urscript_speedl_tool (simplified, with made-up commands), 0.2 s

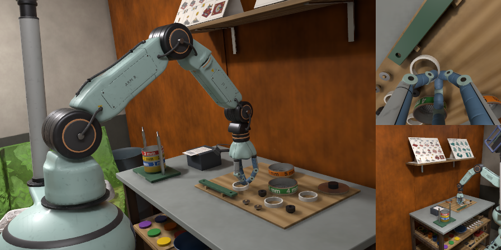R 150 458 1172, 1 100 0, 70 -1 72, 0, tips 0 -9 146, 6 4 146, -6 5 145. Base. Camera 498, -2 19 98, 99 12 0

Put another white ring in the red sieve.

speedl(in_tool([0.126, 0.005, -0.141, -0.09, 0.02, 0.00]), a=5)
rq_move(255)
set_thumb([0.000, 0.000, 0.000])
set_index([0.000, 0.000, 0.000])
set_middle([0.000, 0.000, 0.000])
set_base([0.000, 0.000, 0.00])
